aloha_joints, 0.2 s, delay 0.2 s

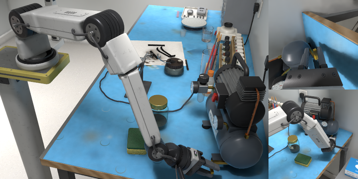R joints 23 75 81 -50 -44 111, 714 -145 42, 85 21 -47, -46 -11 -88, 23. Camera 632 -718 696, -21 80 -57, 97 25 0
[0.397, 1.311, 1.410, -0.865, -0.766, 1.934, 0.34]

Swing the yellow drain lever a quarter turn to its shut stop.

[0.387, 1.249, 1.466, -0.856, -0.765, 1.934, 0.33]
